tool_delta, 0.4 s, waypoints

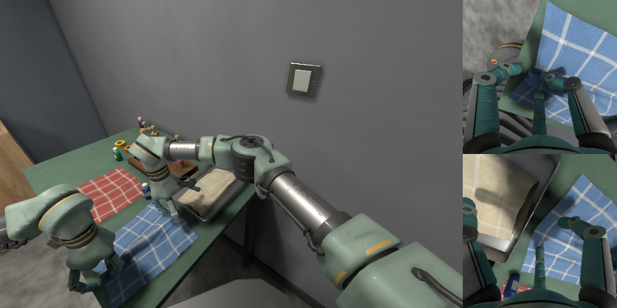R -182 501 387, 17 98 -6, -60 5 -80, 108, tips 0 -103 135, 35 20 146, -36 21 147. L -315 518 210, 3 100 -4, -39 5 92, 24, tips 0 9 146, 35 -21 146, -8 -6 146. Base. Head -19 35. Camera 534, 0 57 82, 100 0 0

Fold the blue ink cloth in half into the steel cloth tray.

R491504505500498500499t500500500i500500500m501499499 L500499501501500500486t500495498i500500500m504504498 B500500500
